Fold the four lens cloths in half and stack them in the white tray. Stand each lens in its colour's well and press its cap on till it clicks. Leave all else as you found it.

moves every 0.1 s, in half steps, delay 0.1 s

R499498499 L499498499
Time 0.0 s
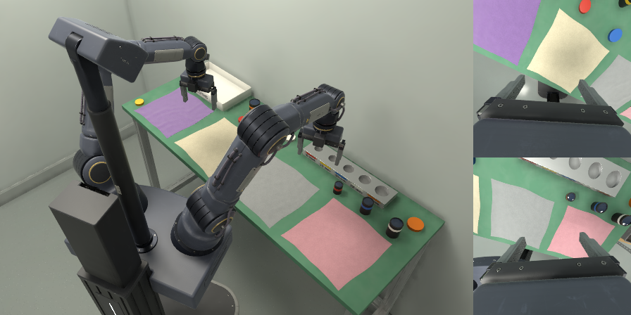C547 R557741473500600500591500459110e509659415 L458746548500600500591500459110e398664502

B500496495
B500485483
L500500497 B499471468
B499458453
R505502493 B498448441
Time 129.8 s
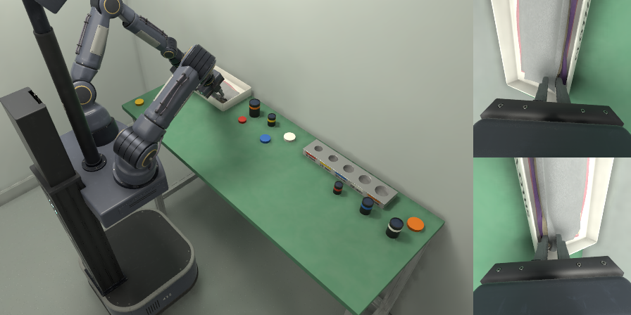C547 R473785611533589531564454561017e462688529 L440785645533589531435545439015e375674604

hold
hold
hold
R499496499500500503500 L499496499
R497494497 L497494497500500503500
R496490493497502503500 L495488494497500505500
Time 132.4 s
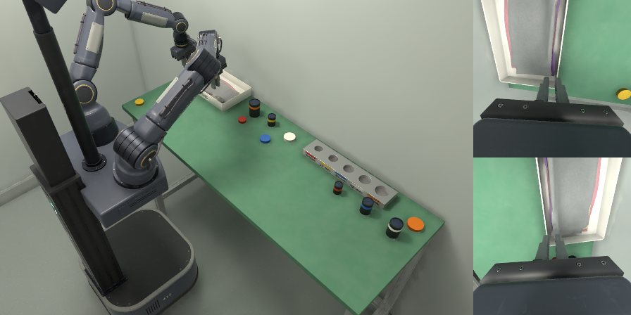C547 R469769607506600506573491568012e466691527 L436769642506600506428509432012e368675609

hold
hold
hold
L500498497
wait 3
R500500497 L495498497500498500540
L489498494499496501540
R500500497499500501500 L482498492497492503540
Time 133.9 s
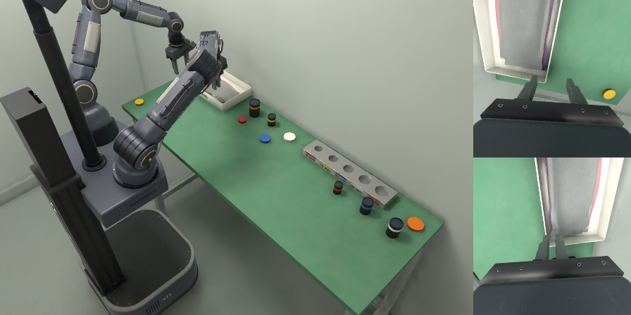C547 R469770607506600505573492568012e466692528 L428769639503600503437504422058e365673608

R504508499499500501500 L454498479496474504500
R504508499499500501500 L456500478497472503500
R504506499500500503500 L459504475499472501500
R503506500500500503500 L462506475500472500500
R504508499499500501500 L462506475500470500500
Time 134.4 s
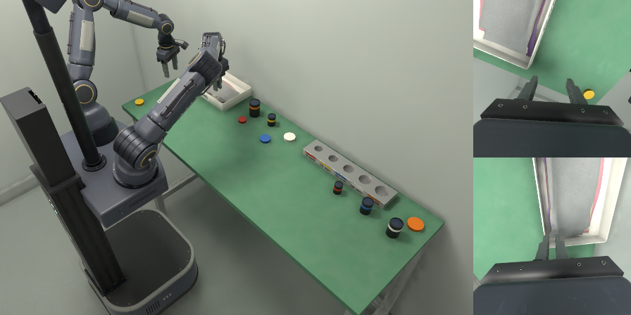C547 R471773608503600504573495568012e467695530 L416770633500600500461500408058e357667603

R504508499499500501500 L463506474500470500500
R503508500499500501500 L463506474500472500500
R503508500499500501500 L462506475500472500500
R503508500 L462506475499470501500
R501508499 L462506475499470501500
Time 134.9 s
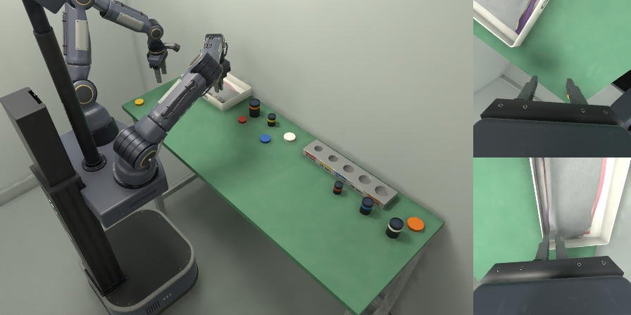C547 R472775608502600502573497568012e467697531 L407771628500600500484500401058e353664600

R501508499499500501500 L462506475500472500500
R504508499 L462506475500472500500
R504508499499500501500 L463506474500470500500
R504508499 L462506475500470500500
R503508500499500501500 L462506475500470500500
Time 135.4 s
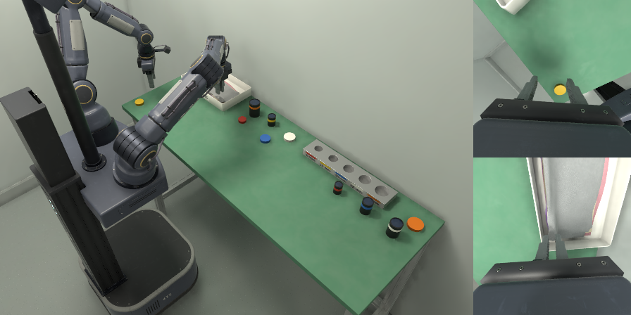C547 R473778609501600501573499568012e468699532 L396774621500600500515500401058e346661594

R501508499 L463506477500472500500
R501508499 L463506474500472500500
R503508497 L463506474500470500500
R501508499500500503500 L462508475501470501500
R501508499 L464508478501472501500
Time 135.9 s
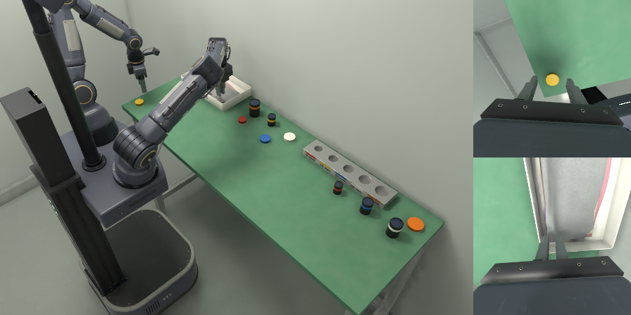C547 R473780609500600500573500568012e468701533 L387776616500600500539500408058e341659590

R500508500500500500500 L473514482500474500500
R499508499 L479520486500476500500
R497508497 L486526491499478501500
R500506497 L493528493500480500500
R500504497 L497528497500482500500
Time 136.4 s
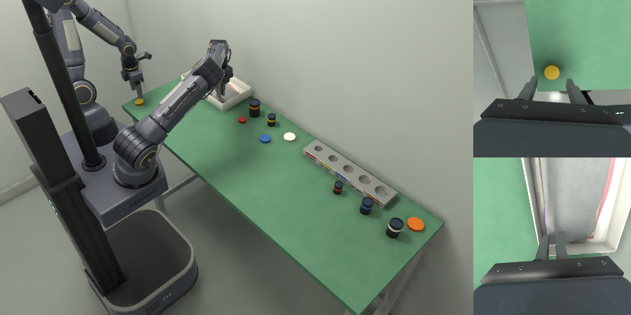C547 R474783609500600500573500568012e468703534 L381782612500600500560500420058e341659591

R499502499 L500522497500486500500
R499502499 L499516499500490500500
L499510499500494500500
hold
L500500497
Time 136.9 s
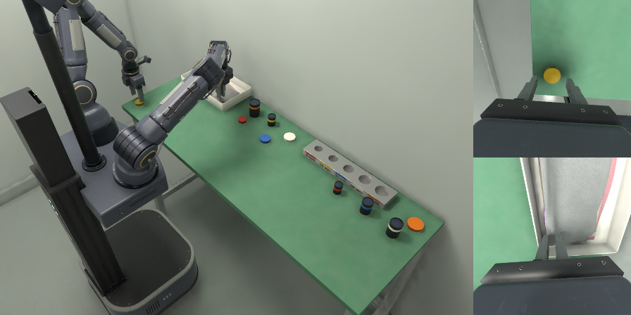C547 R474784609500600500573500568012e468703534 L381786612500600499567500425058e345660593

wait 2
R500500497
R500502497
R499506499e506512500
R499508499
R500508497
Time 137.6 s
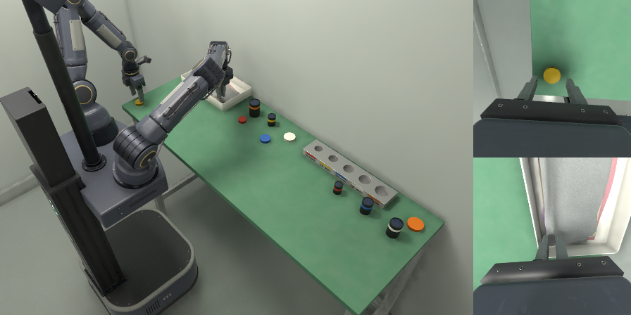C547 R474784609500600500573500568012e469704534 L381786612500600499567500425058e346660593

R500508497
R500508497
R499508499
R499508499
R499508499
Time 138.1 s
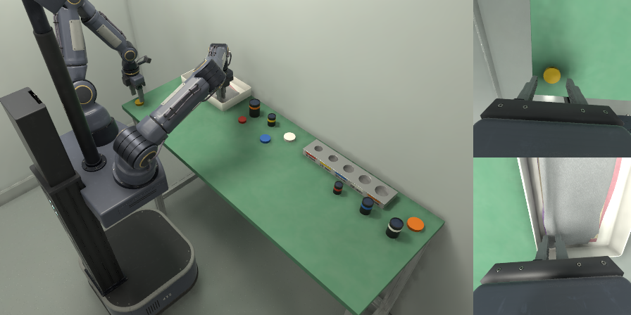C547 R474787609500600500573500568012e469705534 L381786612500600499566500425058e345660593

R500508497
R500508497
R500508497
R499508499
R499508499
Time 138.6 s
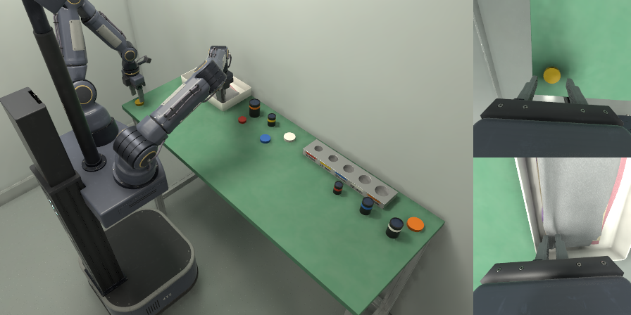C547 R474790609500600500573500568012e470707535 L381786612500600499566500425058e346660593

R500508497
R500498497
hold
hold
hold
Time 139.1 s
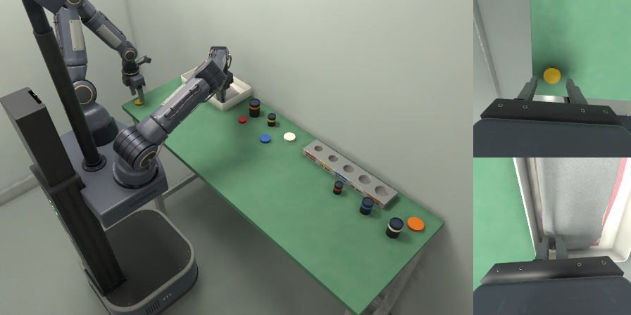C547 R474790609500600500573500568012e469707535 L381786612500600499566500425058e346660593

hold
hold
R499484496
R499468496
R499452499
R500446500
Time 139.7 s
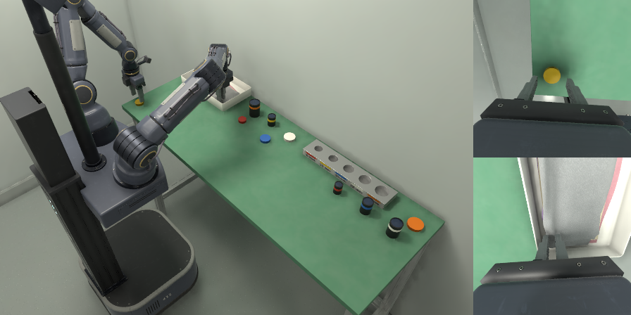C547 R473785609500600500573500568012e469704534 L381786612500600499566500425058e345660593

R499444499
R499450499
R499472499
R500490497
hold
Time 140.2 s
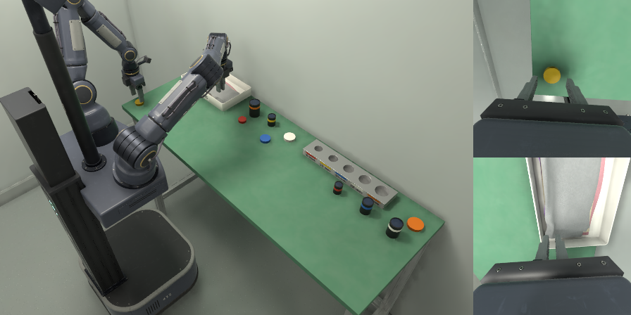C547 R473775609500600500573500568012e467700533 L381786612500600499566500425058e345660593

hold
R502496496500502500540 L499500499
R505496493500506500540 L499504499
R509494492500512500540 L500508497
R512492489500516500540 L500512497
R515490487500522500540 L499512499
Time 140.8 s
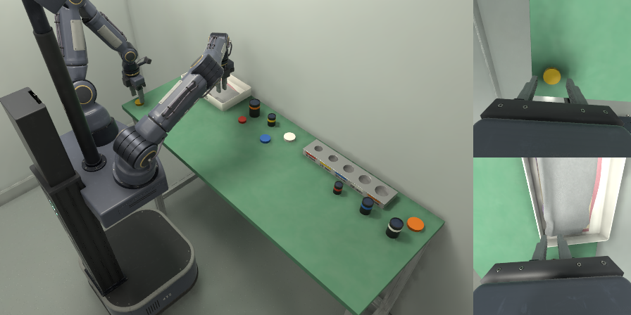C547 R475774608500600500577501564028e468699532 L381788612500600499566500425058e347661594

R518488484500526500527 L499514499
R521486481501530499500 L499514499
R524486479501534499500 L499512499
R524486479500534500500 L500512497
R527484479499536501500 L501512499
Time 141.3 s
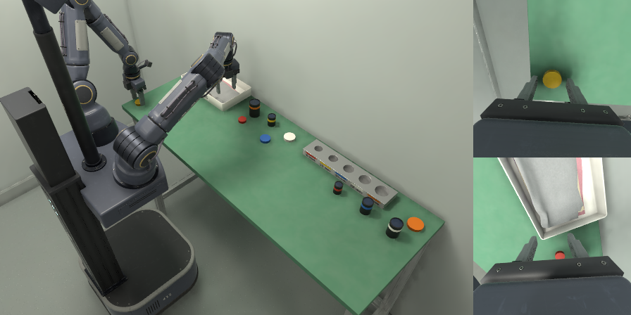C547 R480771604500600501591500541062e469696528 L381791612500600499566500425058e350662596

R528484477500536500500 L500510500
R527484479500536500500e509496484 L499506499
R525488480500536500500 L499502499501500499500
R528494483500536500500
R529496485500536500500
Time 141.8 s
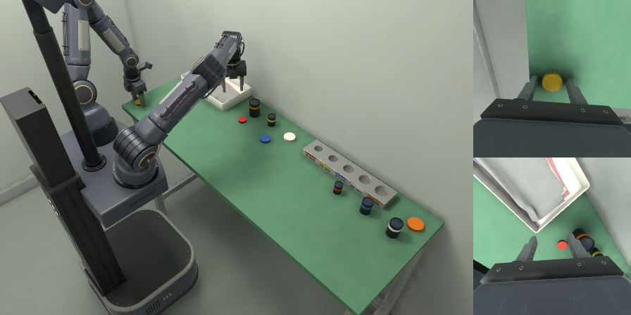C547 R489768598500600500600500505062e470694524 L381794612500600500567500425058e353663598

R529498485500536500500 L500498497500500500460
R529498485500536500500 L500498497500500500460
R530498486500536500500 L499498499500500500460
R532498485500536500500
R529500485500536500500 L499498499500500500460
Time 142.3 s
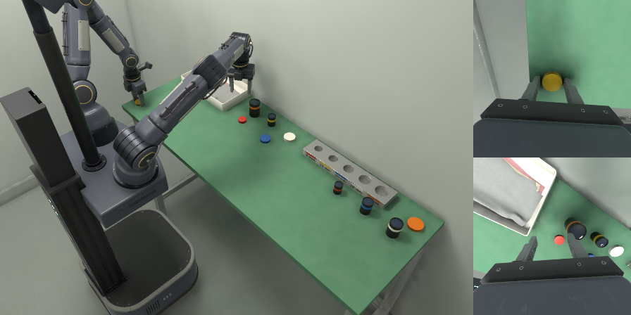C547 R497768595500600500596500472062e471694522 L381794612500600500567500425038e353663598

R529498485499536499500 L500498497500500500490
R529498485499536499500 L500500497500500500490
R530498486500536500500 L499500499500500500490
R528500486500534500500
R525500489501530499500
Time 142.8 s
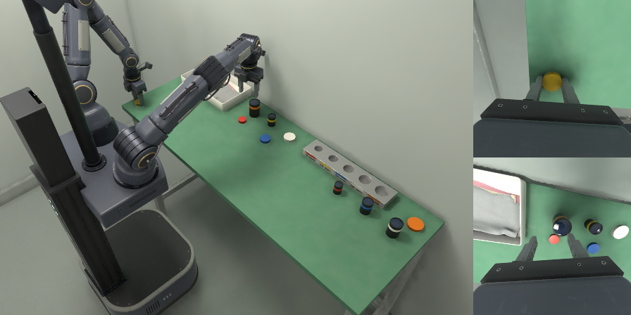C547 R504768592500600500583500444062e472694522 L381794612500600499567500425038e353663598

R522502488501528499500
R516508491500522500500
R510516493500518500500
R504520496500514500500
R500518497500508500500
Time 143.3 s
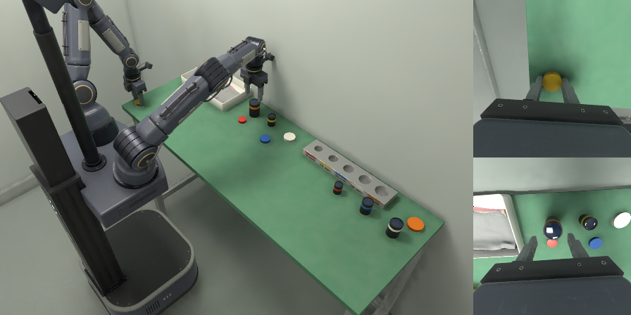C547 R509771590500600500568500427062e473696522 L381794612500600499567500425038e353663598

R499510499
hold
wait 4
R496498498
hold
hold
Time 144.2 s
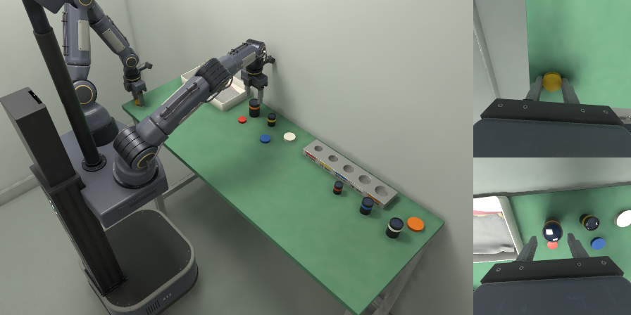C547 R509773590500600500567500426062e474696522 L381794612500600499567500425038e353663598

hold
R500502500500502500500
R501506499
R501510499
R501514499
R501516499
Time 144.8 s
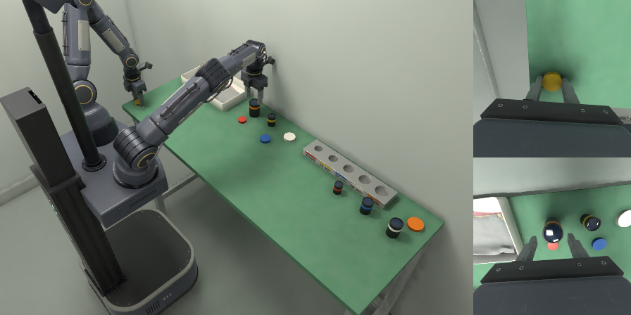C547 R509774590500600500567500425062e474697522 L381794612500600499567500425038e353663598

R501518499
R501518499
R500518500
R499518499
R499518499
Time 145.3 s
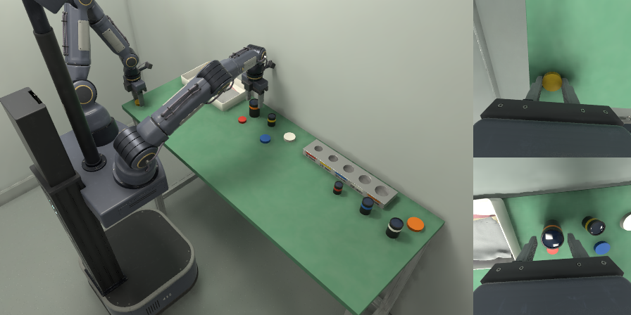C547 R510779590500600500567500425062e475700523 L381794612500600499567500425038e353663598

R499518499
R499516499
R497512497
R499506499
R500502497
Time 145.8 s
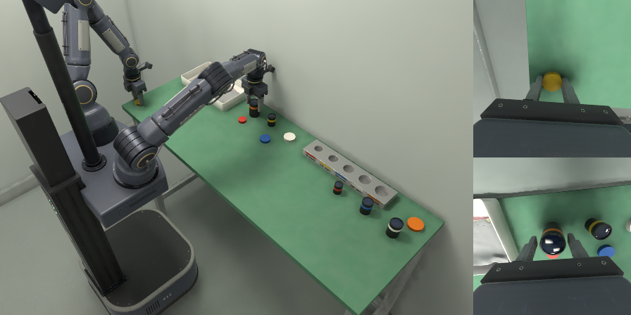C547 R509784590500600500567500425062e475701524 L381794612500600499567500425038e353663598

Re506508495
R499498499501500499460
R499498499500500500460
R499498499500500500460
R499498499500500500460
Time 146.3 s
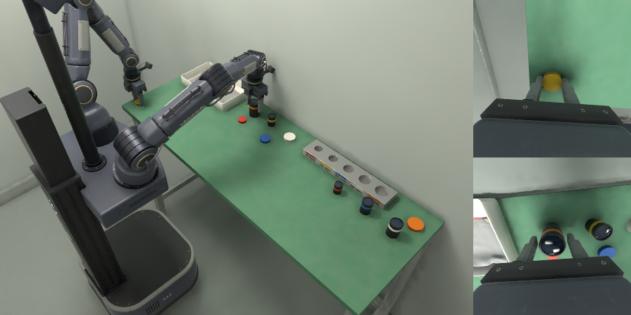C547 R510784590500600500567500425053e476702523 L381794612500600499567500425038e352663598

R497500500500500500490
R497500500500500500490
R497500500500500500490
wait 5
R499490499 L499494499
R499480499503500500500 L499490499
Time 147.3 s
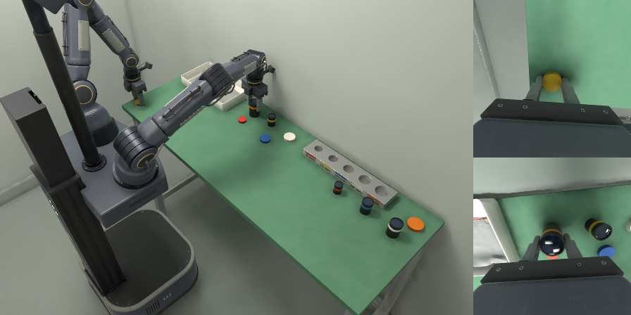C547 R510784590500600499566499425046e476702523 L381794612500600499567500425038e353663598

R499464499 L499484499
R499452496 L500480497
R499438493 L499474499
R499436484 L499470499
R500442467501504501500 L499466499
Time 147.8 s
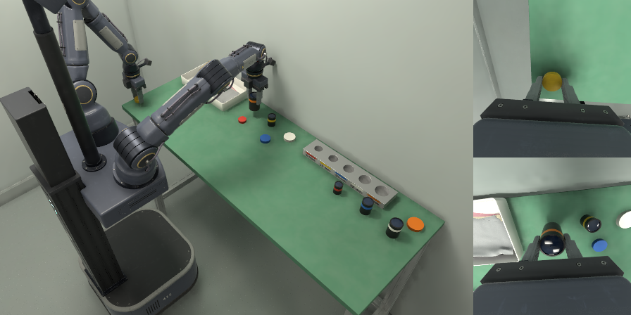C547 R510773590500600501566500425046e474698522 L381788612500600500567500425038e348661595

R500458452501508501500 L501466499503500500500
R502468436500510500500 L504466499
R501476426500510500500 L504466499
R500482422500512500500 L504468502
R498488423499512501500 L507468502
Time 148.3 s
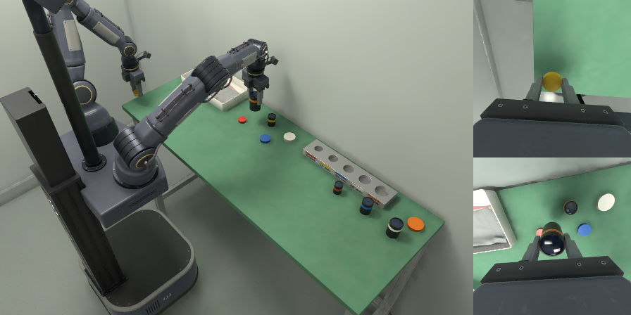C547 R510764573500600501560501420046e473684505 L382779613500600501567501425038e340658589

R498492423499512501500 L508468503
R499496421500512500500 L511468503
R496496420500514500500 L512470505
R496496420500514500500 L514470504
R497498425500512500500 L512470505
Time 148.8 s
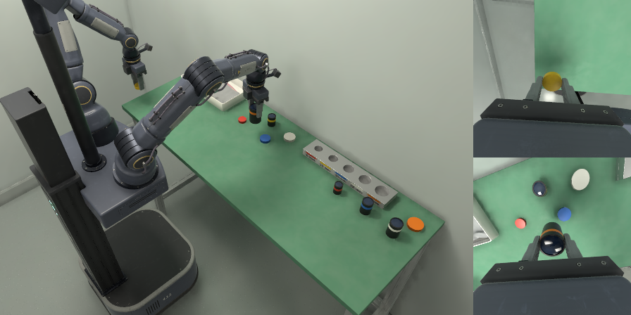C547 R509763554500600501550501414046e470677493 L385771614500600501567501426038e336658586

R498498426500512500500 L512472505
R498496438500512500500 L511476503
R497496449500510500500e489490467 L508480503
R498498462 L505484503
R497498473499504501500 L503490500
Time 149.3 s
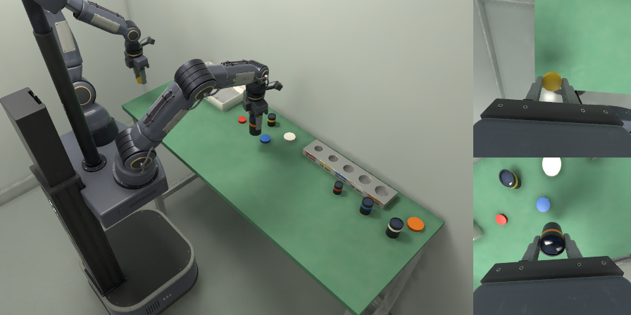C547 R509763538500600501541501409046e465672482 L388765615500600501567501426038e335657585

hold
R499496496
hold
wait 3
L499500501
L497500503
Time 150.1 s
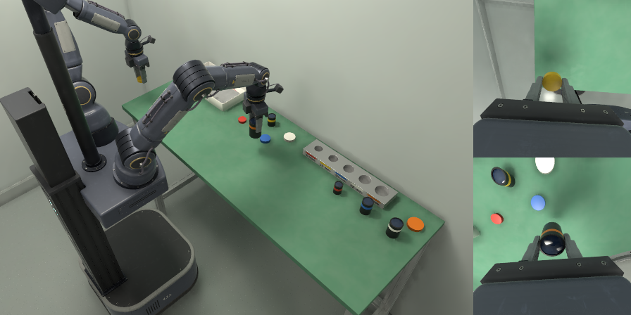C547 R509763535499600501540501409046e464671480 L389764615500600501567501425038e335657585

hold
hold
hold
B500497501
B499490505
B498479512
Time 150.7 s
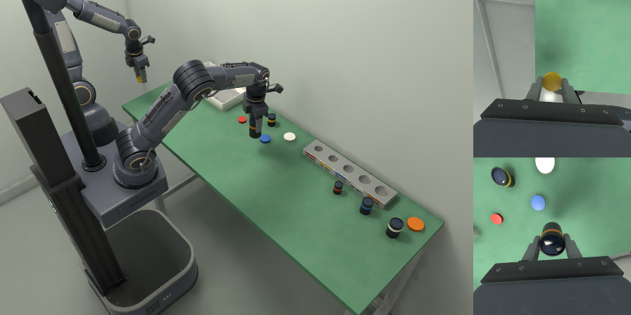C547 R509763535500600501541501409046e465671479 L389765615500600501567500426038e335657583

R500498494501500499500 B497468518
B496457523
B495449527
B494442531
L500498497 B494438533
